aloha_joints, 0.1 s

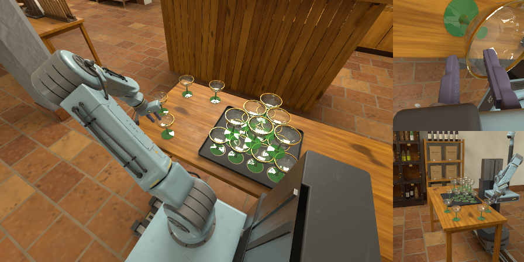R joints 1 46 -42 105 -5 57 1, 436 -284 114, -34 -19 -92, -79 -47 39, 27. Torso joints 462. Base. Camera -23 117 706, 31 -57 -76, -88 -48 0
[0.015, 0.799, -0.729, 1.834, -0.079, 0.990, 0.025, 0.37, 0.462, 0.000, 0.000, 0.000]

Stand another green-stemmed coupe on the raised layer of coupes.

[0.031, 0.826, -0.725, 1.863, -0.034, 0.923, 0.018, 0.37, 0.462, 0.000, 0.000, 0.000]
